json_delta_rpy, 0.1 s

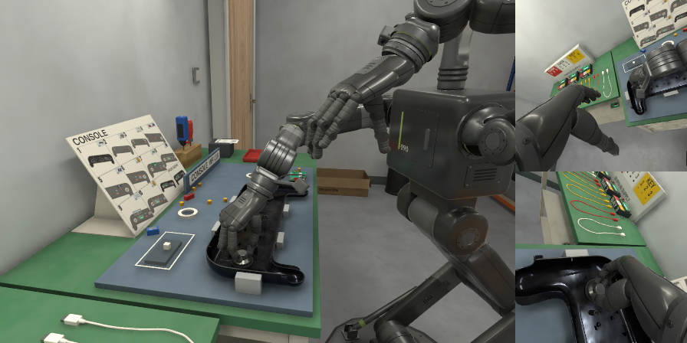R 564 163 44, -1 -2 -100, 89 46 -2, 18, tips 15 29 124, 24 60 125, 6 63 125, -10 43 56, -22 42 51. L 404 297 313, 0 0 -100, -100 0 0, 96, tips 15 12 123, 21 -106 124, 4 -106 125, -13 -107 122, -28 -104 102. Base. Camera 607 736 428, -13 -94 -32, -99 13 1

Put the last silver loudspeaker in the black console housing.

{"right": {"position": {"x": 0.1, "y": 0.3, "z": -0.2}, "grip": 0.04, "thumb": {"thumb_x": -0.3, "thumb_y": -6.4, "thumb_z": 1.9}, "index": {"index_x": 0.5, "index_y": 2.1, "index_z": 0.5}, "middle": {"middle_x": 0.4, "middle_y": 5.0, "middle_z": 2.0}}}
